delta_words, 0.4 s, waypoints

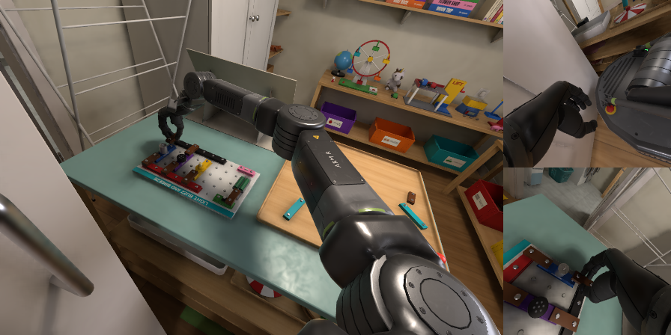R -206 427 597, 0 100 0, -92 0 40, 15, tips 15 32 124, 23 62 125, 6 62 125, -10 43 56, -22 42 51. L -136 805 -316, 9 99 15, 21 13 -97, 31, tips 15 -23 124, 21 -70 126, 4 -70 125, -12 -71 122, -28 -73 109. Base. Head -45 34. Camera 1244, 9 66 74, 99 -14 0

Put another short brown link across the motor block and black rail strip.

R right 1 down 13 away 1 tipleft 1 close 15t502519494i500492497m500491496r500500500l500500500 L right 0 close 1t500500500i500500500m500500500r500500500l500499500 B500500500
